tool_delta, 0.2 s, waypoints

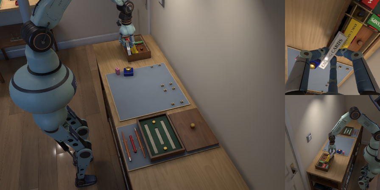R -112 842 1384, 1 100 0, 99 -1 17, 16, tips 0 -19 146, 10 9 144, -11 9 144. Base. Camera 952, -2 67 74, 100 3 0

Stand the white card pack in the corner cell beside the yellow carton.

R537505507500501490485t500511495i494494496m504495497
